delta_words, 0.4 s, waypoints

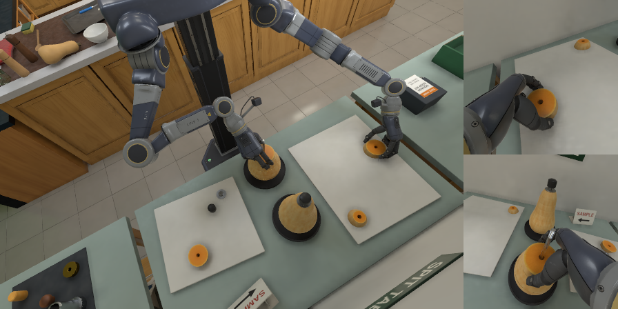R 22 723 395, 41 91 9, 26 -3 -97, 82, tips 16 -3 124, 24 92 125, 7 96 126, -10 43 56, -22 41 51. L 470 840 452, -37 91 -21, -45 3 89, 71, tips 16 -4 124, 24 -89 125, 7 -92 125, -10 -40 65, -21 -39 58. Base. Camera 866, -12 87 48, 99 14 0

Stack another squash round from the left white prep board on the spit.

R right 0 tipaway 0 open 14t500492500i500511500m500507500r500497508l501498506 L down 1 tipaway 0 close 18t501475498i499514500m499514499r500500496l501500497 B500500500
